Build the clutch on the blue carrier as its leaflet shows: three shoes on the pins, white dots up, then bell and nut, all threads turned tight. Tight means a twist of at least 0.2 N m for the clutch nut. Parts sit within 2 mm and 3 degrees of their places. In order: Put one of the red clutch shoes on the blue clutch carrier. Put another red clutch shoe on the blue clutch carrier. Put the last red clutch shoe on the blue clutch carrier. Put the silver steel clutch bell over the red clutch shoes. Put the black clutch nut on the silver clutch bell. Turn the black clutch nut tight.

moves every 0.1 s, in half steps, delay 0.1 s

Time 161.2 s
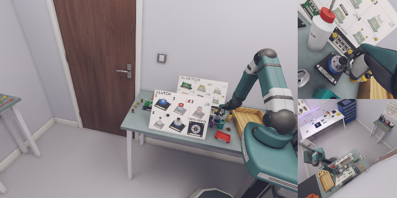C533 R656696505500600500511500599000t516543605i519552608m507544565e654559453

hold
R501498498t502507496i502491494m500501498
R503500500500500500500t502503498i502495497m500501497
Rt501499499i501498498m500500499
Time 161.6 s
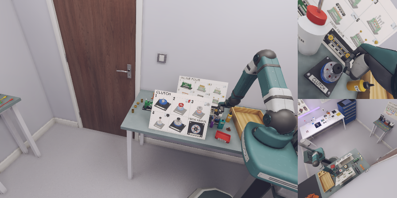C533 R657696510500600500510500599000t516543605i519552609m507545563e655560454

Ri500499498m500499502
R492500501i500499498m500498505
R481500508500496500500t501500500m500499505
R477500490
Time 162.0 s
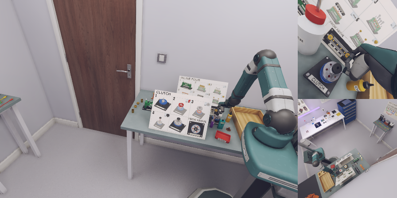C533 R656696510500600500510500599000t517542604i520553608m507544565e654560454

R483500454500498500500m500500502
R487500419
R489504406t504500501i500496498m500500501
R498512430t506502500i501489494
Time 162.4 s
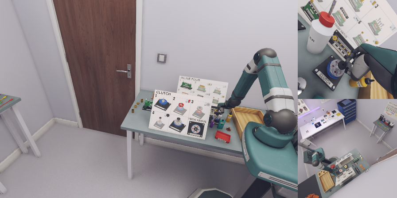C533 R654695503499600501509499600000t512545602i520556609m507544567e653557452

R510510480498502499500t505507497i504474486m500500498
R514506531498502499500i503473486m500500497
R513500578i501486491
R513500578t502508496i503488493m500501498
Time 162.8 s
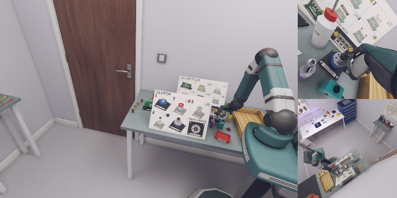C533 R655696500500600500511500599000t517544604i519553608m507544566e654558453

R509498540500500500500t502509496m500501498
R505498506t502509495
Rt502507496i502491494m500500498
Rt501503498i501495496m500501497
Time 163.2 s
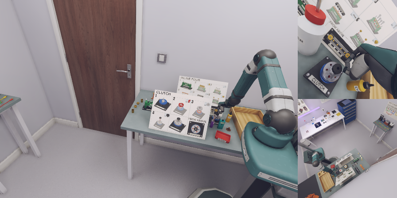C533 R657696510500600500511500599000t517543605i519552609m507545563e655560454

Rt501499500i501498498m500500499
Rm500499502
R500500500i501499498m500499504
R502500501m500499504
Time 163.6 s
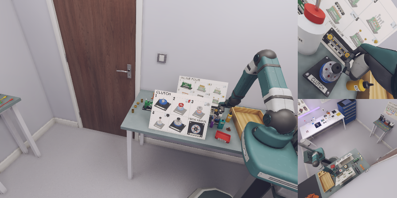C533 R658696510500600500511500599000t517542605i519553609m507545562e655560454

Rm500499504
hold
hold
R499500494502492494500t500498500i500500499m500500501
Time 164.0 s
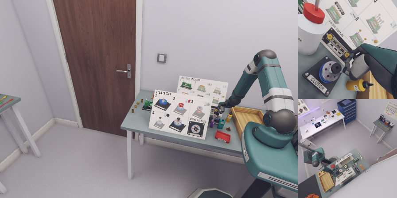C533 R658696510500600500511500599000t518542605i520553608m507544567e655560454

R497500490503486490500t499490502i499509500m500500503
R497500488504484488500t499482501i499518500m499500506
R497500488505482486500t499481501i497518500m499500506
R499500489505482486500t500487501
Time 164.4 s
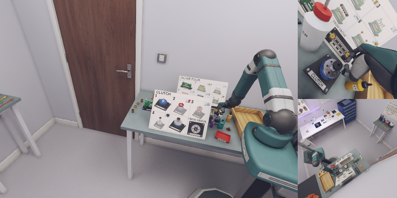C533 R658696508508600503501497600010t517529606i519566608m506543572e655559454

R497500488504484488500t500494501m500500501
R497500488504484488500t500499500i500501500
R498500486504484485500
R497500488504484485500i500499500
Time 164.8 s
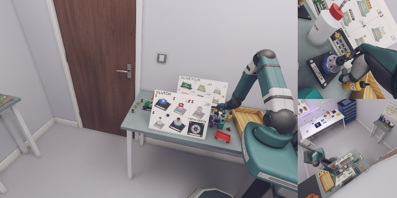C533 R658696506516598507489494599023t517521607i517574608m506543574e654559454

R496500489504484488500
R487500490503488492500t500501500i500499500
R476500492501492498500
R473500492500494500500
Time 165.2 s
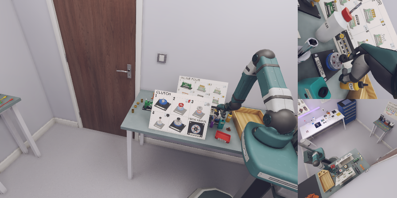C533 R656696503524596513477493597021t517521606i517573608m506543574e652559454

R475500493500494500500
R482500497500496500500
hold
hold
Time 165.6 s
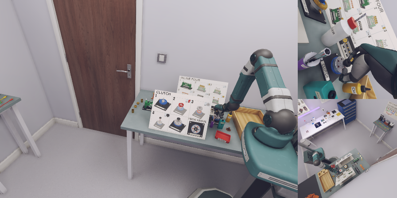C533 R652696502523596514474493596021t517522606i517572608m506543574e650559454

Rt500504500i500495500
hold
Rt501504500i501495500
Ri501495500
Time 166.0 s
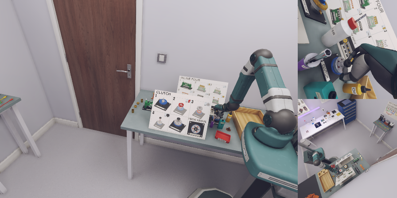C533 R651696502523596514474493596016t517525606i517568608m506543574e650559454

Ri501495500
Rt500502500i500500499
Rt500503500i500501499
Rt500504500
Rt500502499i500495499
Rt501511495i502486494m500500497
Rt502519490i504479489
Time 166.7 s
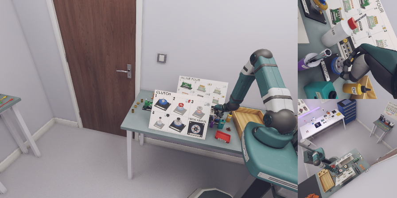C533 R651696502523596514474493596009t517529606i518565607m506543573e650559454

Rt502521489i504479487m500500497
R500498497499502502500t503522489i505479488m500500497
R501498498498510509500m500500497
R500498500497520518500i504478487m500500497
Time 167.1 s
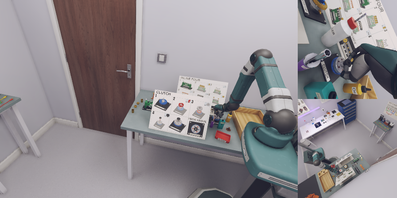C533 R651696502521597512477493597008t517531606i518564607m506543569e650559454

R501498498496526522500m500500497
R501498498498526522500
R501498498498526522500m500500497
R504500498500528523500
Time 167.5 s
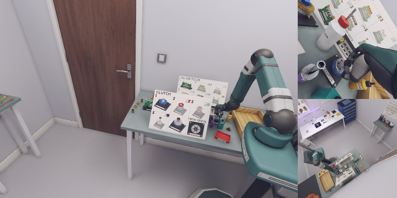C533 R651696502508599508495493600008t514531606i518564607m506543566e651559454

R504500498501528521500
R502498497501526521500t507522488m500501498
R502500497504526521500
R504500498506528522500
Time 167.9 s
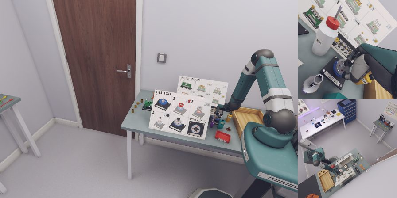C533 R650696502494599508516493599008t514531606i519564607m506544563e652559454

R505500496506528522500
R505500496507526521500
R505500496508526522500
R502498497510524520500
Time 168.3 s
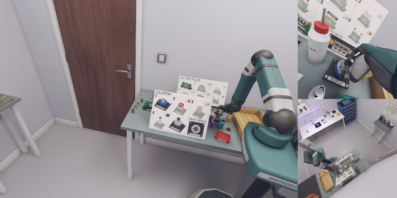C533 R650696502478596516538493592008t515531606i519564607m506544563e653561455

R502498497506516512500
hold
R505500496502502501500
hold
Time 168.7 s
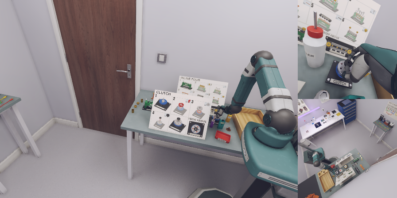C533 R649696502474594520544493589008t514532605i519564608m506544563e653562456

hold
Rt506516492i502483491
Rt502506498i500493498
Rt500499500i501501500
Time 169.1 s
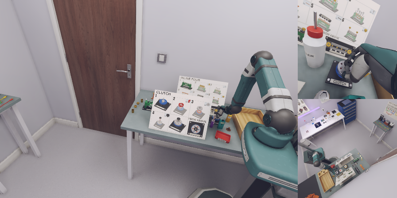C533 R649696502474594521544493589008t514531605i517564608m506544563e653562456

Rt500497500i501503500
Rt499495500i500504499
Rt501494501i499504499m500499505
Rt502496501i499503499m500499506
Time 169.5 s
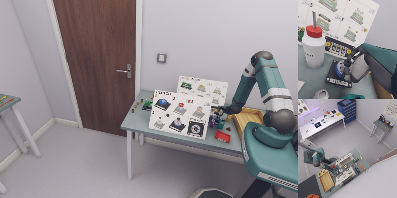C533 R650696502474594521545493589015t513527606i518569608m506544563e653562456

Rt503498500m500501507
R500500500498498499500i500499500m500500506
R499498502496490492500i500499500m500500505
R499498502493480482500
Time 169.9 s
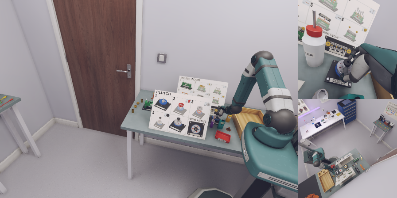C533 R650696502476595519542493591018t516524606i517570608m506543572e653561455

R500498500492476478500
R499498502492474478500m500500501
R499500502494474478500
R500500500496474479500
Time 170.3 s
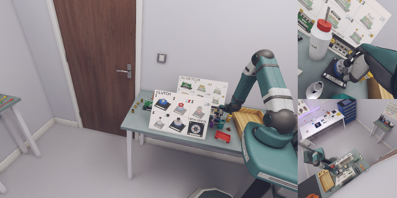C533 R650696502487599510525493597018t516524606i517570608m506544574e653560454

R499498502496474479500
R499498502497474478500
R499500502499474479500
R499500502500474480500
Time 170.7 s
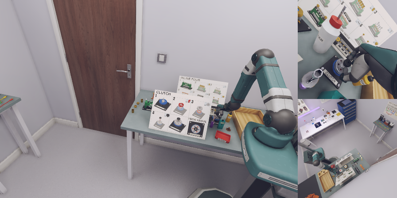C533 R651696502504600507501493600018t516524606i517570608m506544574e651559454

R499500502502474478500
R498500499502474478500
R498500499503474480500
R500498500505476481500
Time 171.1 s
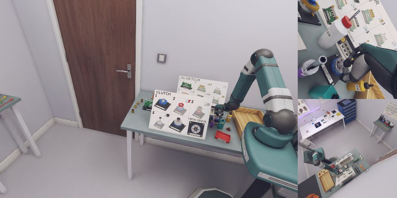C533 R651696502517598510483493598018t516524606i517570608m506544574e651559454

R500500500503486487500
hold
R499500502500500500500
Rt501505500i500495500
hold
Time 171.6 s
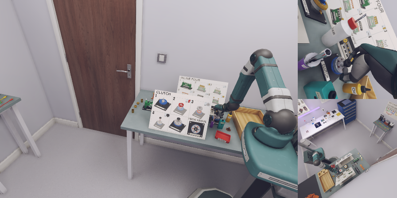C533 R651696502523596513474493596018t516524606i517570608m506544574e650559454

Ri500495500
Ri500499500
Rt500501499i501496498
Rt501510496i503487494m500500497
Rt502518491i504480489
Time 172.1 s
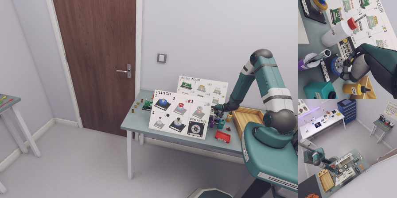C533 R651696502523596513474493596011t517528606i518565607m506543574e650559454

Rt502520490i504480488m500500497
R500500497499502502500t503522489i504478487m500500497
R500498497498510509500t502521490m500500497
R501498498497520518500m500500497
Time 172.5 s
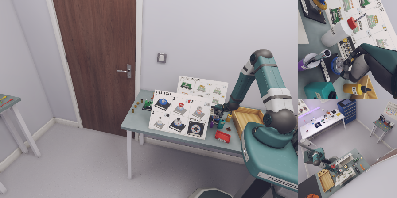C533 R651696502521597512477493597008t517531605i518564607m506544569e650559454

R501498498497526520500m500500497
R501498498498526522500
R501500498498526522500m500500497
R502500497500528523500
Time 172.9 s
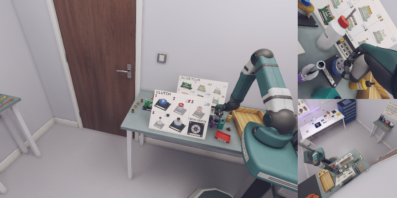C533 R651696502507600507497493600008t514531606i518563607m506544566e651559454

R502500497501528521500
R502500497501526521500t507521489m500501498
R505500496504528521500
R505500496506528522500
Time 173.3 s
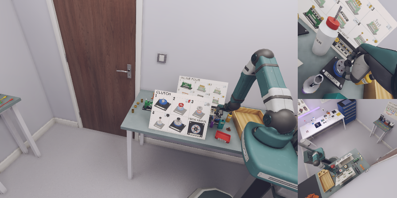C533 R650696502494599508515493599008t512531605i518563607m506544563e652559454

R504500495506528522500
R504500495506526522500
R504500495508526522500
R504500495510524520500
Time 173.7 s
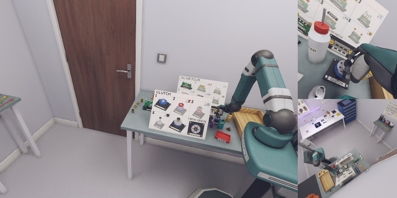C533 R650696502480597515535493593008t512531605i518564607m506545563e652560455

R505500496507516513500
Rt510520490
hold
hold
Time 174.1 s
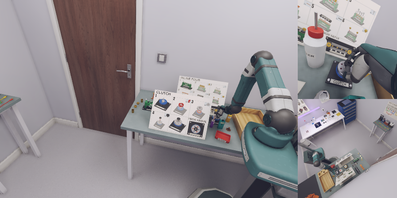C533 R649696502474594521544493590008t511532605i518564608m506545563e653562456

Rt506511496i502488494
Rt499500500i500499500
R505500496t500498500i500502500
Rt499495501i499503499
Rt501490501i499508499m500499503
Rt503490501i498508499m500500506
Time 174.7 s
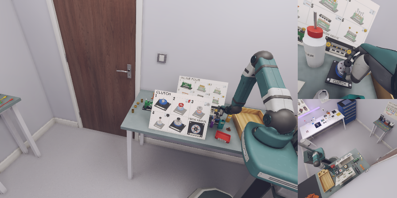C533 R650696502474594521544493589013t510528605i518568608m506545563e653562456

Rt505494500i499505499m500500506
Rt504498500m500500506
R500494500i500499500m500499505
R500482500m500499504
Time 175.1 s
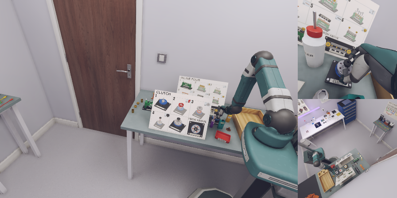C533 R650696502474594521544492589024t515520606i516574607m506544572e653562455

R500474500t501500500
R500472500
R500468497501496496500t500492507i499511510
R499460494507486485500t500487515i499517518
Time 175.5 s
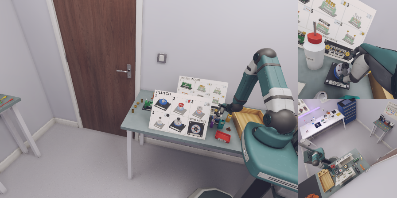C533 R650690502474594521544492589024t516520606i516574608m506543574e653558453

R500454490510478477500t500483516
R499450489512476474500t500489510
R497444488511478476500i500503501
R497434485510478475500t499498501
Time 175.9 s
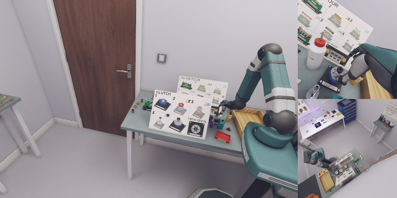C533 R650680500487596525527479594050t516502624i515591625m506543574e652550447

R498426483510478475500
R498426483508480476500
R497444488506486482500t500499500
R496474495
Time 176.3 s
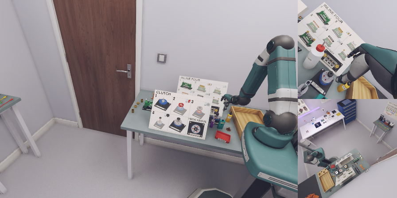C533 R651664497501595531508469595052t515501624i515593625m506543574e651538435

hold
hold
hold
hold
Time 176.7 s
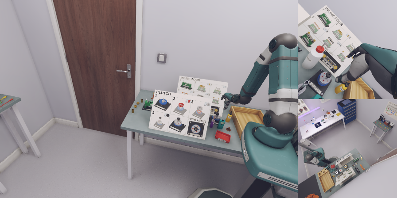C533 R650663496502595531506469595053t515500624i515593625m506543574e650536432

hold
hold
hold
hold
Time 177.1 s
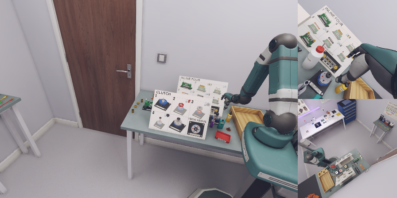C533 R650663496502595531506469595053t515500624i515593625m506543574e650536432

hold
hold
hold
hold
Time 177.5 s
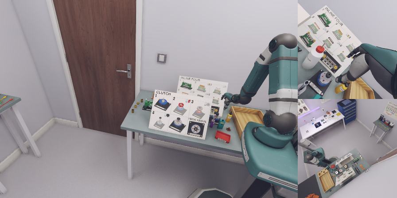C533 R650663496502595531506469595053t515500624i515593625m506543574e650536432

done
